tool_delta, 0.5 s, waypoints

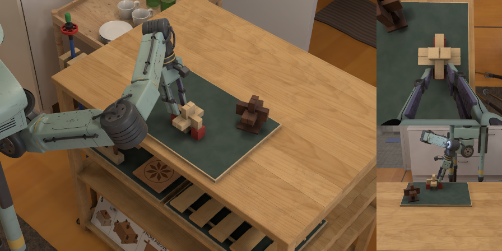R -15 1292 1409, 25 94 -23, -67 0 -74, 34. Base. Camera 1380, 1 70 71, 100 -1 0

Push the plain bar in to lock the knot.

R509506440511494500526 B500500500
